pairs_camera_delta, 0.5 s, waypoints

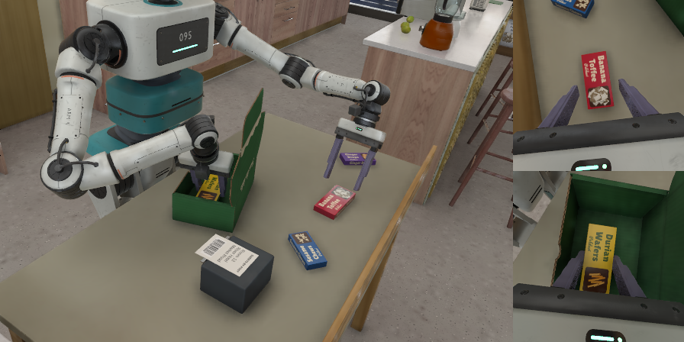R -125 49 1185, -1 53 85, 97 20 -12, 57. L 244 26 1228, -33 93 16, -81 -36 46, 84. Base. Camera 1543, 10 -84 -54

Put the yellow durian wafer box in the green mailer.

R: position x=-1 y=+9 z=+6 rotation rx=-0.5 ry=-0.1 rz=+0.1 grip=+23 | L: position x=+0 y=+0 z=+0 | base forward=+0 left=+0 turn_left=+0.0
